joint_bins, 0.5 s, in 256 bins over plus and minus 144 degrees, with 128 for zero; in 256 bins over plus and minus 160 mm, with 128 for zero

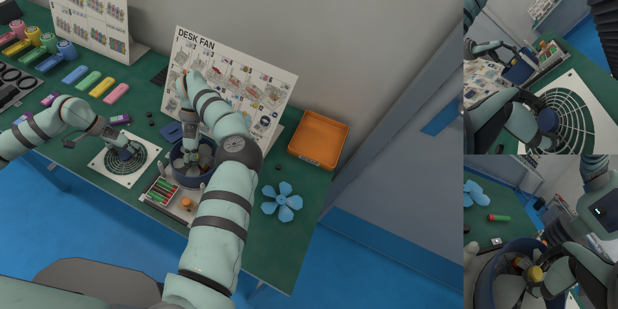R joints 95 29 -88 51 -108 134 -11, 522 -115 82, 0 0 -100, -100 -5 0, 32, tips 13 17 104, 18 62 105, 3 62 105. L joints 51 41 -38 88 -121 85 109, 518 119 18, 0 -1 -100, -8 100 -1, 54, tips 13 -6 104, 18 -72 105, 4 -72 105. Torso joints 211. Base. Camera 127 -276 738, 54 7 -84, 19 -98 4

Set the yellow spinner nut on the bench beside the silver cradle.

109 139 158 147 130 104 193 99 128 128 128 128 128 128 128 128 128 128 128 128 128 128 128 128 171 128 128 128 128 128 128 128 128 128 128 128 128 128
